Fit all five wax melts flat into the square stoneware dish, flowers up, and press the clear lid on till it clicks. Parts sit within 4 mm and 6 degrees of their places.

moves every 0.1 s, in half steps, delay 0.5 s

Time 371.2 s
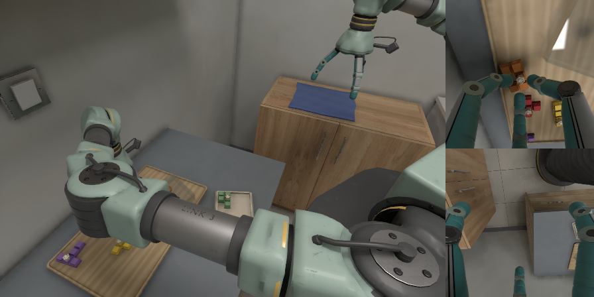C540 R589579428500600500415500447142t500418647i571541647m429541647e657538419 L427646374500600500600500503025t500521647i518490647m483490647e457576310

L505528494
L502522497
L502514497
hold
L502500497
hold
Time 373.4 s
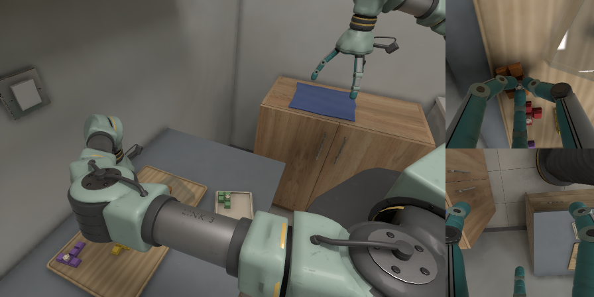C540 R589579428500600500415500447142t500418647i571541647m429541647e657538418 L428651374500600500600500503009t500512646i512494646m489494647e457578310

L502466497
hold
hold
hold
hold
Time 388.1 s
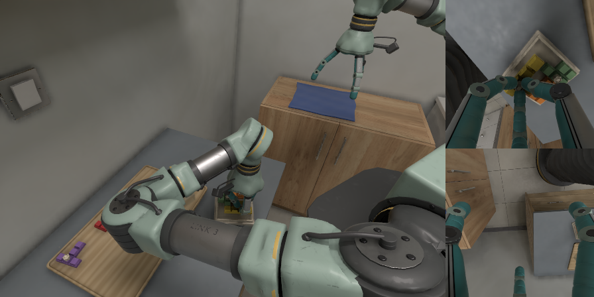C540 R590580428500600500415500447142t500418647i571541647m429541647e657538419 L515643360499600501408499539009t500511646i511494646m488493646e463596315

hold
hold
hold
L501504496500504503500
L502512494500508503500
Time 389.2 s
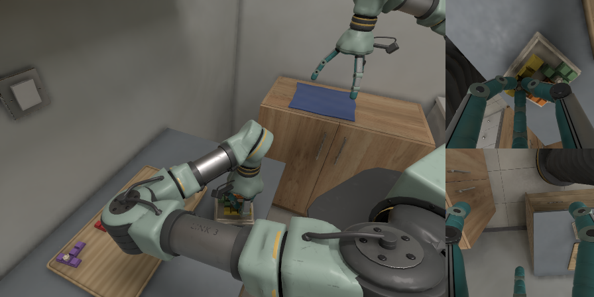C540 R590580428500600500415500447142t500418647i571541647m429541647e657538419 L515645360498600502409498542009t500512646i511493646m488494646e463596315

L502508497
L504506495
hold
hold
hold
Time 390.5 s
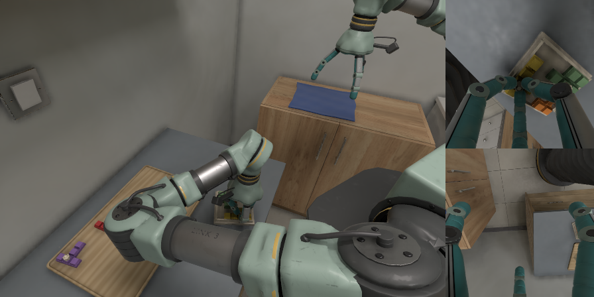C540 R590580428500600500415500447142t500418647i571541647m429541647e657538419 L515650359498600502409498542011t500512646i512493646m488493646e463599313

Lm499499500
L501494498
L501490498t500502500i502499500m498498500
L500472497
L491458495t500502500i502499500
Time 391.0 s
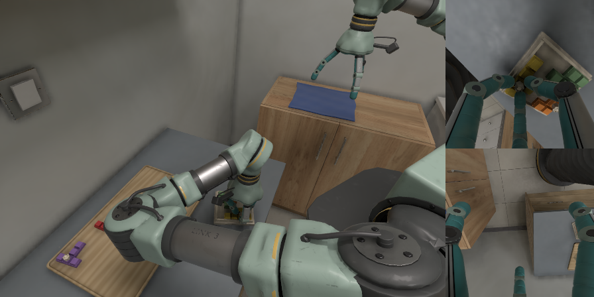C540 R590580428500600500415500447142t500418647i571541647m429541647e657538419 L515650359498600502409498542019t500518646i515491646m485492646e463599313

L457452484
L417460473500502500500
L383474462
L366486457
L359496453498502499500
L356498454
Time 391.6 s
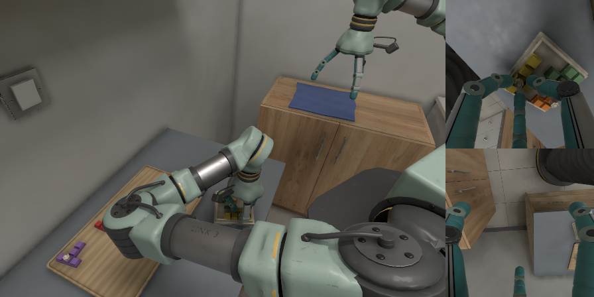C540 R590580428500600500415500447142t500418647i571541647m429541647e657538419 L514646359498600502409497542024t500520646i517490646m483490646e461596313

L356498454
L358498455500502500500
L358498455
L358498455500502500500
L358496455
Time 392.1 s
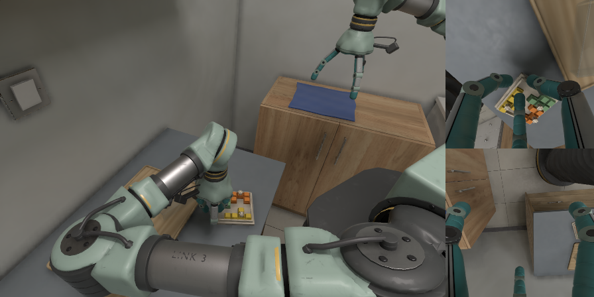C540 R589579428500600500415500447142t500418647i571541647m429541647e657538419 L488642351499600501410498544024t500520646i517490646m483490646e453588288

L358496455500502500500
L358496455
L358498455499502502500
L360498455499502502500
L360498455
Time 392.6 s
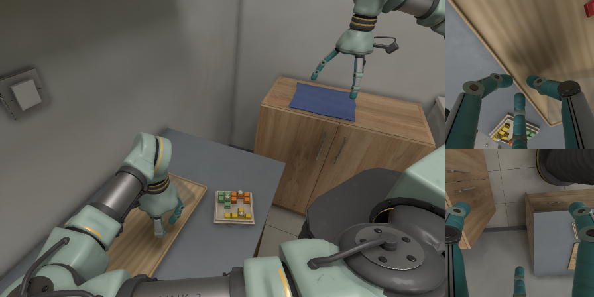C540 R589579428500600500415500447142t500418647i571541647m429541647e657538419 L457642342500600501411500545024t500520646i517490646m483490646e452582270

L370498459499502502500
L384502463
L420514476
L454522484500502503500
L484520495
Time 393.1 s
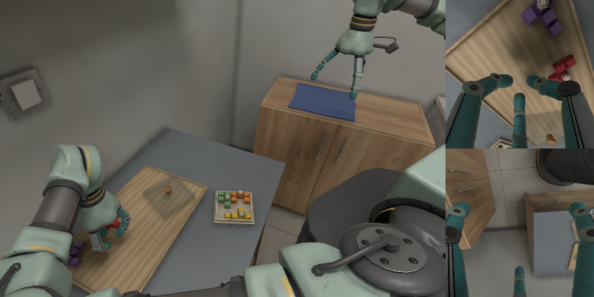C540 R589579428500600500415500447142t500418647i571541647m429541647e657538419 L426642332501600500411500546024t500520646i517490646m483490646e452579267

hold
hold
L503496500500500500500
hold
hold
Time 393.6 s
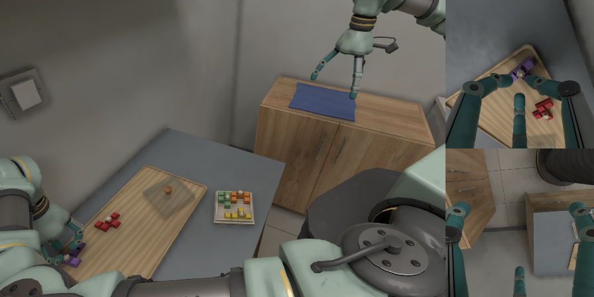C540 R589580428500600500415500447142t500418647i571541647m429541647e657538419 L406645326501600500412501547024t500520646i517490646m483490646e452580272

hold
hold
hold
L506496499
L507496501
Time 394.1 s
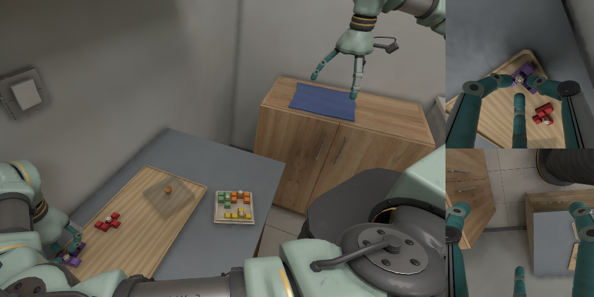C540 R589579428500600500415500447142t500418647i571541647m429541647e657538419 L405646326500600500412500547024t500520646i517490646m483490646e452581273

hold
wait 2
L501508498
L500518497
L500524497
L501520498
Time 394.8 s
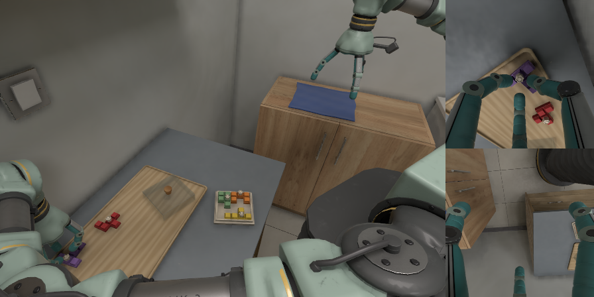C540 R589579428500600500415500447142t500418647i571541647m429541647e657538419 L406646326500600500412500547024t500520646i517490646m483490646e452581272

L503512500
L503506500
hold
hold
hold
Lt500496500i496502500m503502500
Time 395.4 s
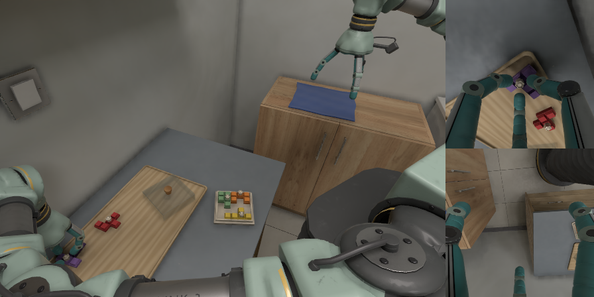C540 R589579428500600500415500447142t500418647i571541647m429541647e657538419 L406650326501600500412501547024t500520646i517490646m483490646e452583273

hold
Lt500496500m503502500
Lt500496500i496502500m503502500
Lt500496500i496502500m503502500
Lt500496500i496502500m503502500
Lt500496500i496502500m504502500
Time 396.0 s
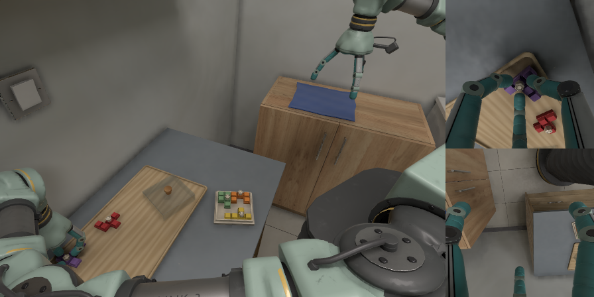C540 R589579428500600500415500447142t500418647i571541647m429541647e657538419 L405651326500600500412500547021t500518646i516491646m484490646e452583273

Lt500499499i498501499m502501499
Lt500496497i494504496m506503496
Lt500495497i493504495m506504496
L503492500
L503486500i494503497
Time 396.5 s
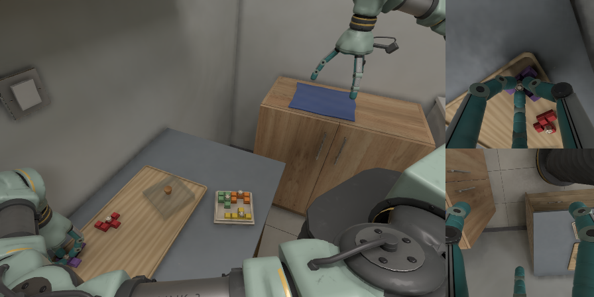C540 R589579428500600500415500447142t500418647i571541647m429541647e657538419 L405651326500600500412500547011t500512647i511493647m488493647e452583273

L503474500m506503497
L503462500
L503456500
L504456498
L504466498
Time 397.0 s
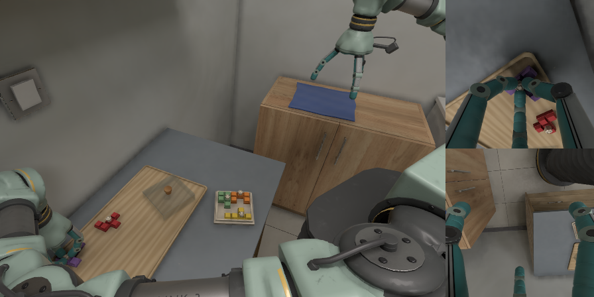C540 R589579428500600500415500447142t500418647i571541647m429541647e657538419 L405650326500600500412500547009t500512646i510494646m488494646e452583273

hold
hold
hold
L503496500
hold
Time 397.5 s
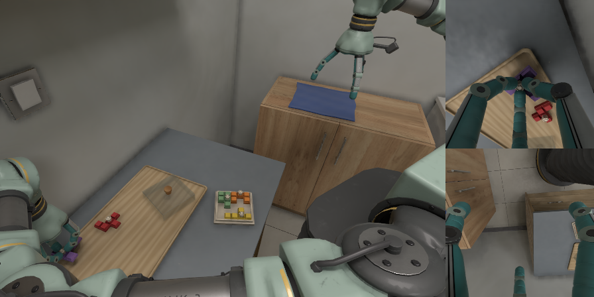C540 R589579428500600500415500447142t500418647i571541647m429541647e657538419 L406643326500600500412500547009t500512646i511494646m488493646e452579272

L507486501500502500500
L516470505500506500500
L542458515500516500500
L576458529502530501500
L609468542500542500500
L629482550500550500500
L639492555501554498500
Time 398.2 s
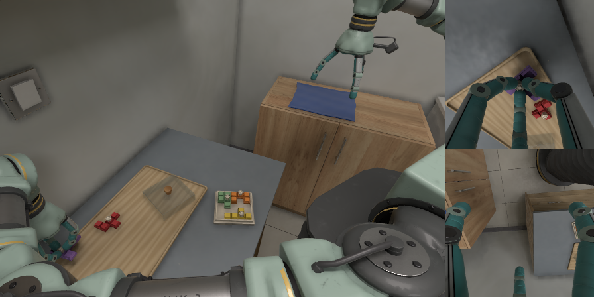C540 R589579428500600500415500447142t500418647i571541647m429541647e657538419 L406641326500600500412500548009t500512646i511494646m488493646e451578272

L643496558501558498500
L643498558501558498500
L644498556500558497500
L642496555500558497500
L644496556500558497500
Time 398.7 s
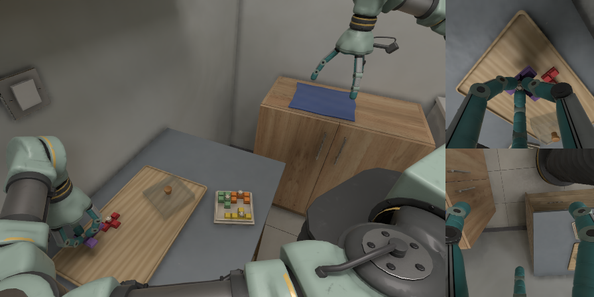C540 R589579428500600500415500447142t500418647i571541647m429541647e657538419 L425635334500600500427500569009t500512646i511494646m488493646e452576268

L641496557501556498500
L641498557501556498500
L642498555501556498500
L642498555500558497500
L635506552500554497500
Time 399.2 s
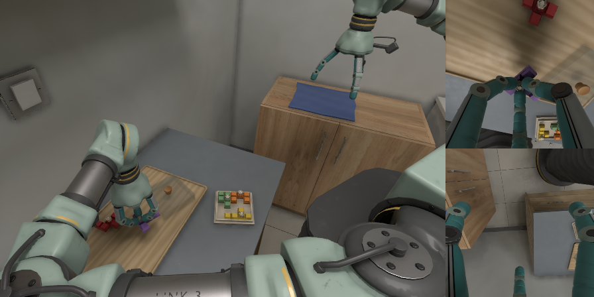C540 R589580428500600500415500447142t500418647i571541647m429541647e657538419 L455635346501600500463500593009t500512646i511494646m488493646e451578277

L620522548500548497500
L591536536501536498500
L555542520501522498500
L524534506
L506520499
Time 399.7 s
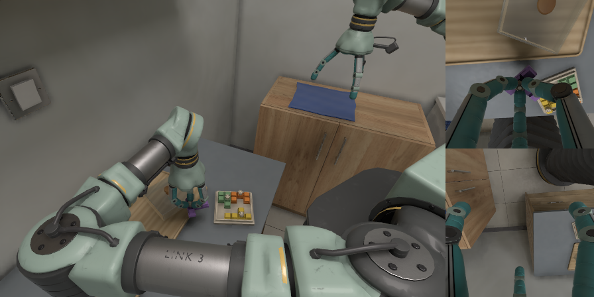C540 R589580428500600500415500447142t500418647i571541647m429541647e657538419 L485635359501600500505500600009t500512646i511494646m488493646e454580298

hold
hold
hold
Li495504497m506502497
hold
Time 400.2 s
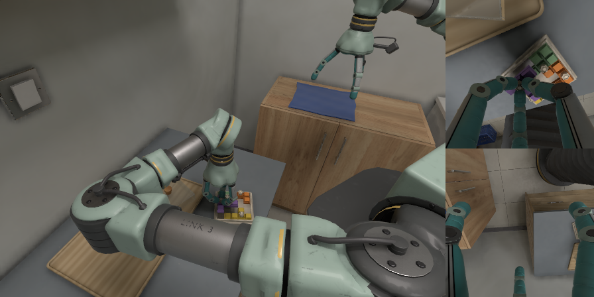C540 R590580428500600500415500447142t500418647i571541647m429541647e657538419 L500643365502600499526500597009t500512646i511494646m488493646e457585309

L500498497
L498498496
hold
hold
hold
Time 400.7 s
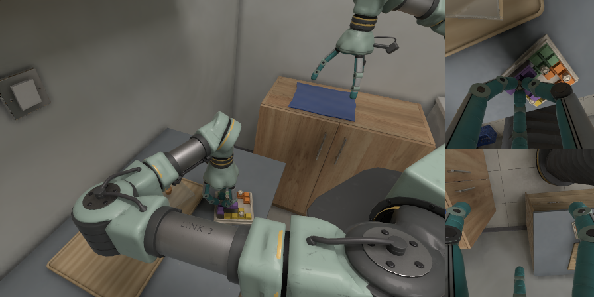C540 R590580428500600500415500447142t500418647i571541647m429541647e657538419 L500643365502600500526500597009t500512646i511494646m488493646e457585308

L503504500500498500500
L503512502502494501500
L504518501
L503518500
L501518498500498500500
L501516498
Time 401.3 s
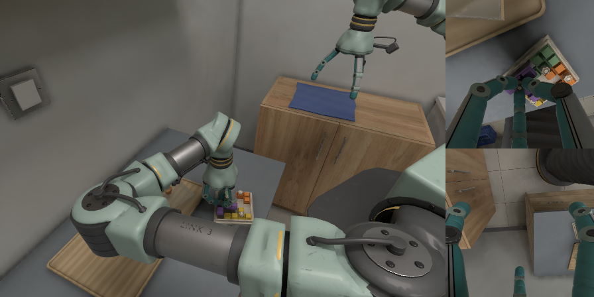C540 R590580428500600500415500447142t500418647i571541647m429541647e657538419 L500643365502600500526500597009t500512646i511494646m489493646e457585308

L500514497
L500512497i494503497m505504497
L500508497
L500506497
hold
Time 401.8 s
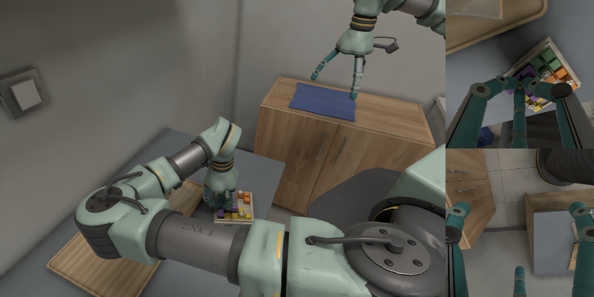C540 R590580428500600500415500447142t500418647i571541647m429541647e657538419 L500647365502600500523499597009t500512646i511494646m489493646e458588308

hold
hold
Lt500497498i496503498m504502498
Lt500499499i499501499m501501499
Lt500501500i501500500m499500500
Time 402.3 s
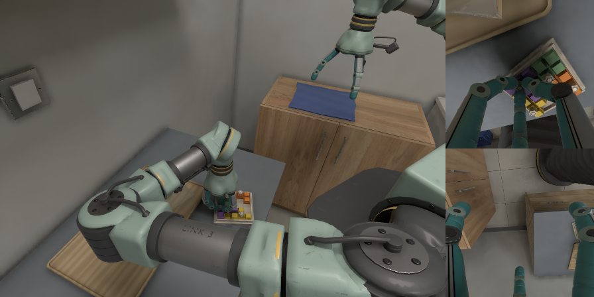C540 R590580428500600500415500447142t500418647i571541647m429541647e657538419 L500650365502600500522500597009t500512646i511494646m488494646e458589308

Lt500502500i502499500m498499500
Lt500503500i503498500m497498500
Lt500503500
Lt500503500i503498500m499499500
hold
L500496497t500502501
L500494497m499499501
L500490497t500503501i502498501m498498501
L501474498t500502500
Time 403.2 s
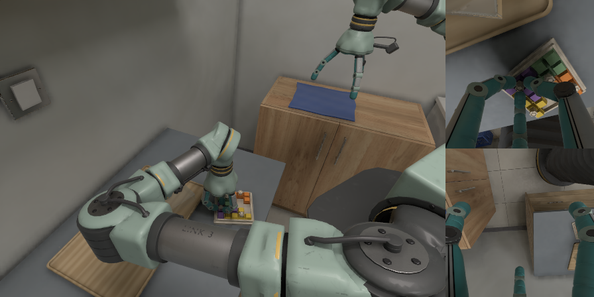C540 R590580428500600500415500447142t500418647i571541647m429541647e657538419 L500650365502600500522500597017t500517646i514492646m485492646e458589308

L495458496m498499500
L468440493500504500500
L433436488499506502500i501500500
L398450484500510500500
L377472483500512500500
L365490478500514500500
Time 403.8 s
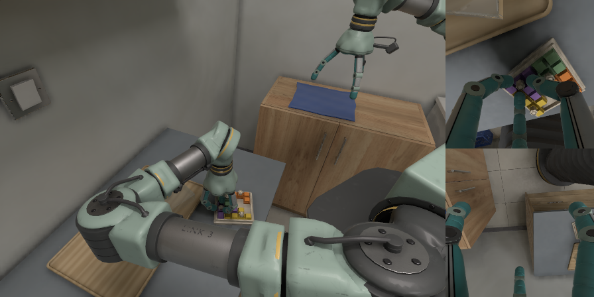C540 R590580428500600500415500447142t500418647i571541647m429541647e657538419 L500648365502600500522499597023t500520647i517490647m483490647e457587308

L361496480500514503500
L360498477500514503500
L361498480500514503500
L362498479500514503500
L362496479502514501500
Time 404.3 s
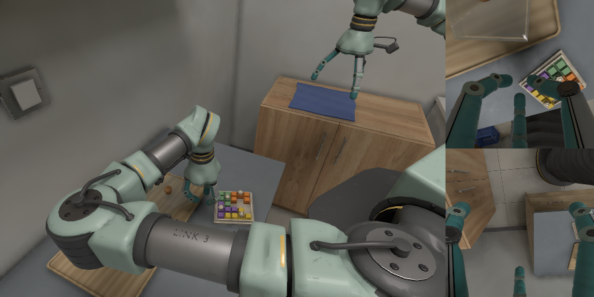C540 R590580428500600500415500447142t500418647i571541647m429541647e657538419 L482638363502600500528500596025t500520647i518490647m482490647e453578296

L362496479500514503500
L364500480500512503500
L375512481500512503500
L395526484500510503500
L430536489
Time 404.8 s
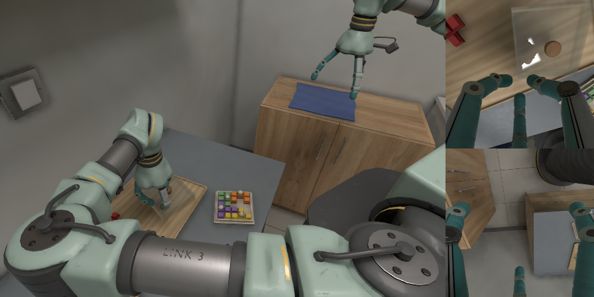C540 R589580428500600500415500447142t500418647i571541647m429541647e657538419 L452638358501600500538500592025t500520647i518490647m482490647e451575288

L465538493500504503500
L490526497
hold
hold
hold
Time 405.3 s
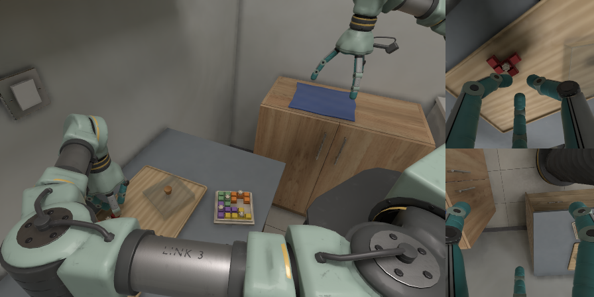C540 R589579428500600500415500447142t500418647i571541647m429541647e657538419 L425641355501600500546500589025t500520647i518490647m482490647e452575290

hold
hold
hold
L504496498
hold
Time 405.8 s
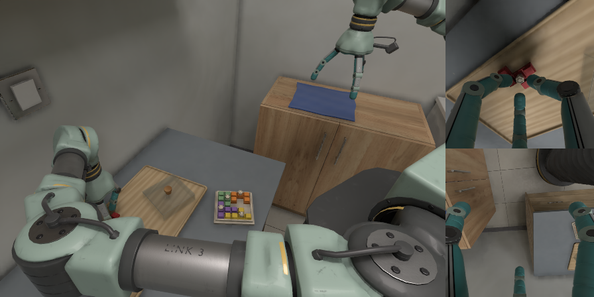C540 R589579428500600500415500447142t500418647i571541647m429541647e657538419 L422646354500600500547500588025t500520647i518490647m482490647e452577291

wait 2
L503510500
L501520498
L503526500
L501520498
L503512500
L504506498
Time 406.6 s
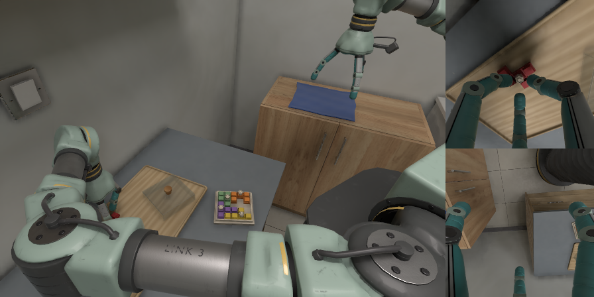C540 R589579428500600500415500447142t500418647i571541647m429541647e657538419 L422646354500600500547500588025t500520647i518490647m482490647e452577291

hold
hold
L501498498
Lt500495500i495503500m504502500
hold
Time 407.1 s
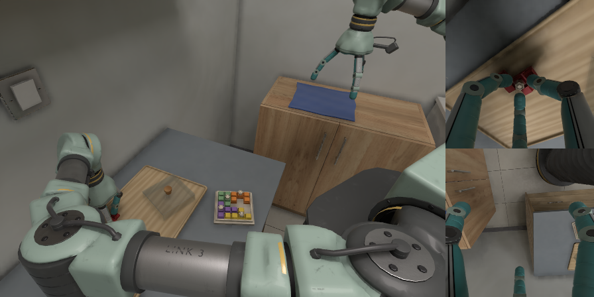C540 R589580428500600500415500447142t500418647i571541647m429541647e657538419 L422651354500600500547500588025t500520647i518490647m482490647e452579291

Lt500495500i495503500m504502500
Lt500495500i495503500m504503500
Lt500495500i495503500m504503500
Lt500495500i495503500m504503500
Lt500498499i497502498m503501499
Lt500495497i492504495m507504496
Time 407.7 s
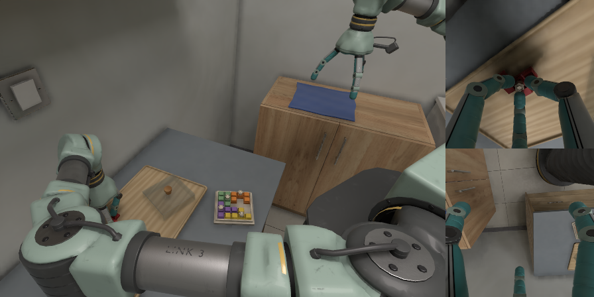C540 R589579428500600500415500447142t500418647i571541647m429541647e657538419 L422651354500600500547500588016t500515647i513492647m486492647e452579291

L501494498t500494496i492505494m508504495
L503486500m507504496
L503474500i493504496
L504462498
L502456497
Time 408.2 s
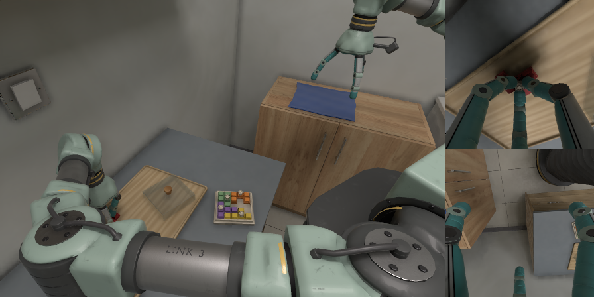C540 R589579428500600500415500447142t500418647i571541647m429541647e657538419 L422651354500600500547500588010t500512647i511494647m488493647e452579291

L502456497
L502466497
hold
hold
hold
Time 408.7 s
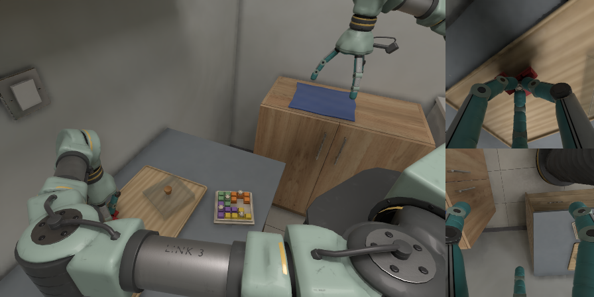C540 R589580428500600500415500447142t500418647i571541647m429541647e657538419 L422646354500600500547500588009t500512646i510494647m488493647e452577291

L510480500501496498500
L523464503501488498500
L557456509500468500500
L590460514500450500500
L620474518500432500500
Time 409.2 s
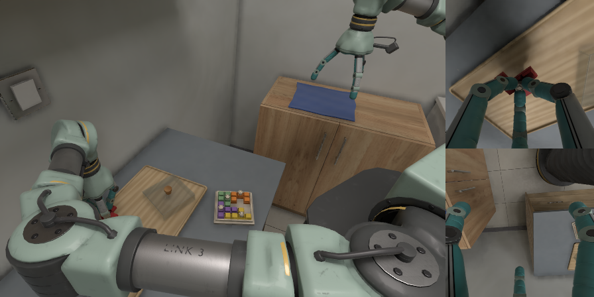C540 R589579428500600500415500447142t500418647i571541647m429541647e657538419 L422642354500600500547500588009t500512646i510494647m488493647e452575290

L634486520500424500500e501520498
L641494521498420499500
L642498522500418497500
L640496523501418498500
L641498521501418498500
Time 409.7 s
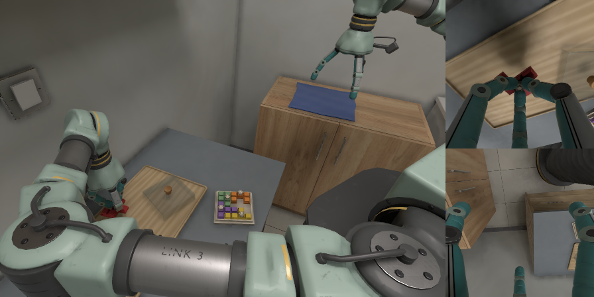C540 R589579428500600500415500447142t500418647i571541647m429541647e657538419 L435635356500600500523500597009t500512646i510494647m488493647e451573287

L641498521500418500500t500495498i494505497
L641498521500418497500
L642496522501416498500
L641498521501416498500
L641498521500418500500
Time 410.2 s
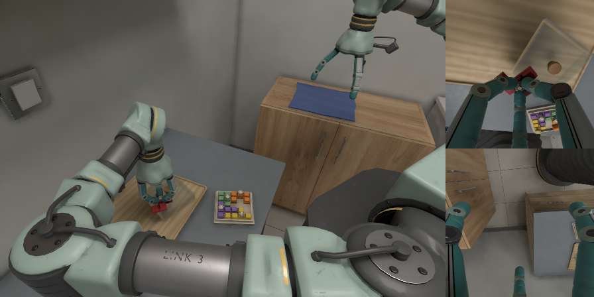C540 R589579428500600500415500447142t500418647i571541647m429541647e657538418 L465635361500600501464499593009t500512646i510494647m488493647e452578291

L638502521498420499500
L626514520501426498500e548542591
L606532517501438498500e545540573
L569540508500458500500e530530543
L536540503e517522521
